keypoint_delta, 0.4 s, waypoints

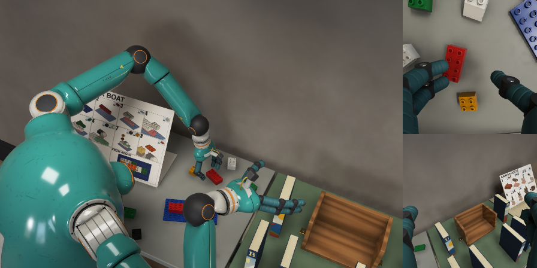R 238 903 804, 82 21 53, 53 4 -85, 126, tips 0 -75 146, 12 74 147, -12 74 147. L 108 1363 1269, 22 98 2, -65 16 -74, 51, tips 0 35 145, 12 -34 146, -12 -34 146. Base. Camera 1439, 4 68 73, 100 -6 0

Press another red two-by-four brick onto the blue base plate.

R500500500 L547510539442494489468518477t500500500i500500500m500500500 B500500500
